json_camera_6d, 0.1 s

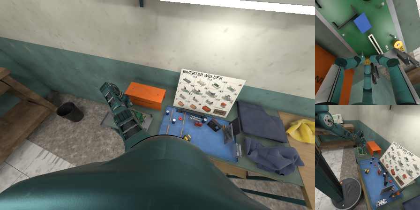R -255 22 834, -11 51 85, -99 1 -13, 14, tips 0 -16 152, 13 8 151, -13 7 152. Base. Camera 754, 0 -54 -84
{"arm": {"position": [-0.255, 0.022, 0.834], "rotation": [0.072, 0.859, -0.507, -0.992, 0.008, -0.129], "gripper": 0.014, "thumb": [0.000, -0.016, 0.152], "index": [0.013, 0.008, 0.151], "middle": [-0.013, 0.007, 0.152]}, "base": [0.000, 0.000, 0.000]}

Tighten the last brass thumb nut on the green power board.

{"arm": {"position": [-0.254, 0.020, 0.832], "rotation": [-0.040, 0.860, -0.509, -0.994, -0.087, -0.068], "gripper": 0.000, "thumb": [0.000, -0.016, 0.152], "index": [0.013, 0.008, 0.152], "middle": [-0.013, 0.007, 0.152]}, "base": [0.000, 0.000, 0.000]}
